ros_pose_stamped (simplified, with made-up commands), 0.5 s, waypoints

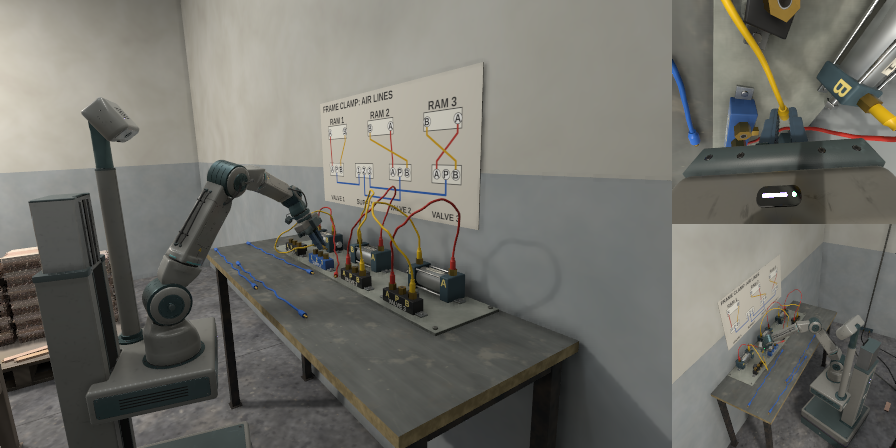R 587 303 61, 46 -12 -88, 71 64 29, 14. Base. Camera 227 -1091 429, 29 94 -20, 95 -30 -4
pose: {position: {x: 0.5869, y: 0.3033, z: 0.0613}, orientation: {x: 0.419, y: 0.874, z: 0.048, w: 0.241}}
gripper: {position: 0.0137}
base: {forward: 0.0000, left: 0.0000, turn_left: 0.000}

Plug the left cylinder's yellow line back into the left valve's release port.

pose: {position: {x: 0.5767, y: 0.3047, z: 0.0937}, orientation: {x: 0.628, y: 0.721, z: 0.177, w: 0.233}}
gripper: {position: 0.0000}
